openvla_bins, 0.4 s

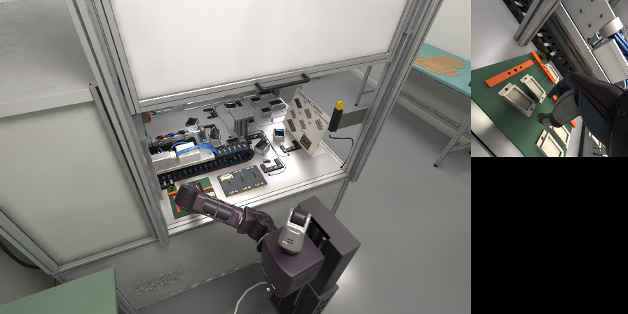R -242 230 1491, 9 68 73, -54 -58 61, 22, tips 12 15 104, 12 63 105, 6 36 62, -8 34 55, -18 33 50. Base. Camera 1252, 0 -72 -69

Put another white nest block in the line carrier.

117 136 122 128 126 127 71 128 128 128 128 128 128 128 128 128 128 128 128 128 128 128 128 128 128
